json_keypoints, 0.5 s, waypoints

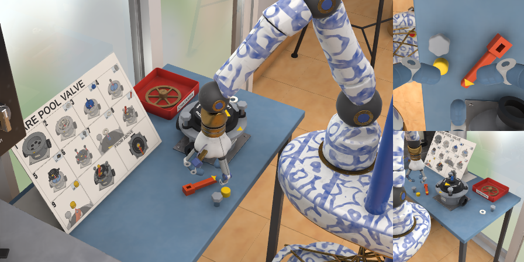R 343 246 83, 0 -1 -100, 89 -46 1, 41, tips 0 -29 132, 25 14 132, -25 14 133. Base. Camera -188 1262 1195, 38 -66 -64, -87 -49 0
{"arm": {"points": [342.1, 247.1, 202.9, 315.4, 260.2, 82.7, 369.7, 232.3, 83.1], "thumb": [0.0, -28.6, 132.2], "index": [24.7, 14.4, 132.3], "middle": [-24.7, 14.0, 132.9]}, "base": [0.0, 0.0, 0.000]}

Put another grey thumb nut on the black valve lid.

{"arm": {"points": [316.3, 268.0, 179.9, 286.5, 271.1, 59.8, 347.0, 264.0, 60.0], "thumb": [0.0, -27.9, 132.2], "index": [24.7, 14.5, 132.3], "middle": [-24.7, 13.9, 132.9]}, "base": [-0.2, -0.1, 0.000]}
